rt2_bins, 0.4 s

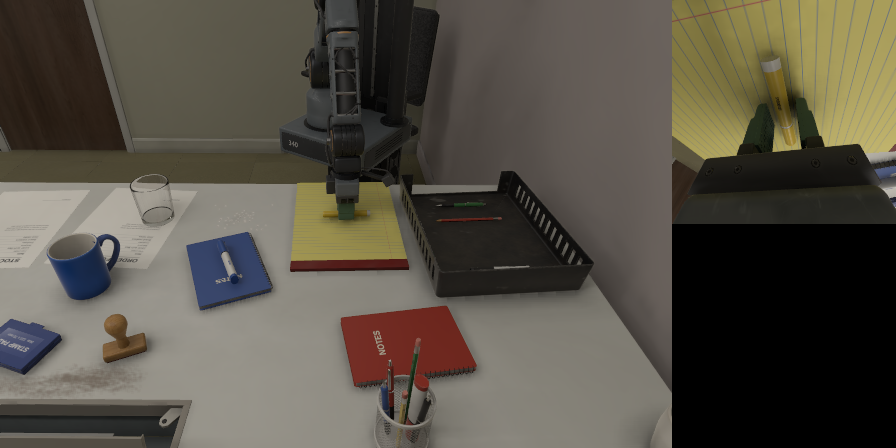R 359 260 26, 0 0 -100, 79 61 0, 30. Camera 1138 759 629, -68 -46 -57, -56 83 0

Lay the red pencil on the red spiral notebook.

0 126 132 167 128 128 128 174
